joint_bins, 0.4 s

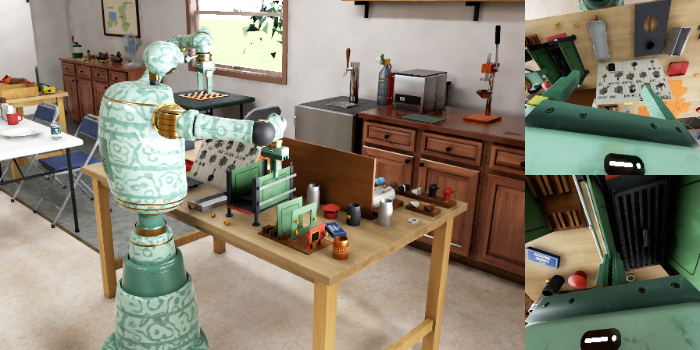R joints 89 35 -93 95 116 -102 67, 485 -159 186, -1 0 -100, -43 90 0, 4. L joints 145 44 -97 117 -87 122 -148, 309 170 499, 0 0 -100, 0 100 0, 110. Torso joints 378. Base. Camera -436 -2069 872, 39 87 -31, 91 -41 0

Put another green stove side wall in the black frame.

128 127 127 127 128 127 128 43 128 128 128 128 128 128 128 255 128 128 128 128
